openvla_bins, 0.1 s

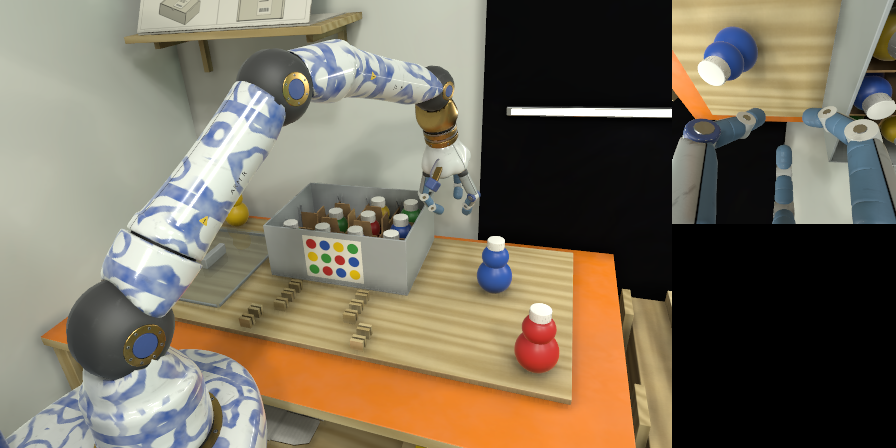R 235 -42 1008, 29 74 60, -57 -37 73, 44, tips 0 -30 147, 26 15 147, -26 15 146. Base. Camera 617, -9 -89 -45

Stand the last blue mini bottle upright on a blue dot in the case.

142 136 116 128 133 130 79 128 128 128 128 128 128 128 128 128 128 128 128
